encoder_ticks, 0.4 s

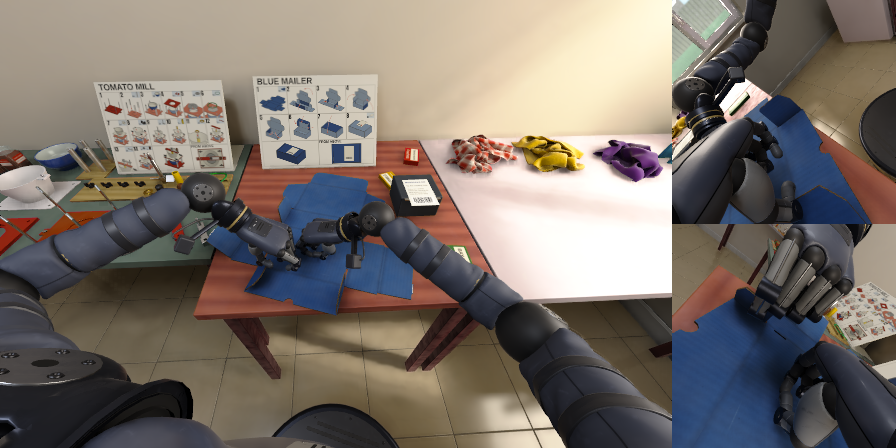R joints 55 4 -68 79 77 -53 -33, 473 187 0, 1 25 -97, -2 97 25, 0, tips 17 40 104, 19 51 107, 6 43 68, -10 41 61, -21 40 55. L joints 27 69 -32 118 108 -69 -57, 387 223 52, 1 -13 -99, -1 99 -13, 18, tips 17 -23 107, 17 -70 108, 6 -44 74, -10 -40 66, -21 -39 60. Torso joints 611. Base. Camera 123 19 523, 66 19 -73, 28 -96 0
2671,2097,1275,2945,2920,1440,1670,0,17,40,104,19,51,107,6,43,68,-10,41,61,-21,40,55,2358,2828,1682,3388,3276,1267,1399,18,17,-23,107,17,-70,108,6,-44,74,-10,-40,66,-21,-39,60,611,0,0,2048

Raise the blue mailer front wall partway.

2645,2088,1273,2906,2937,1460,1621,0,17,41,106,19,50,106,6,43,68,-10,40,62,-21,40,55,2252,3038,1767,3486,3346,1422,1299,16,17,-25,106,17,-70,108,6,-43,74,-11,-40,66,-21,-39,60,610,0,0,2048
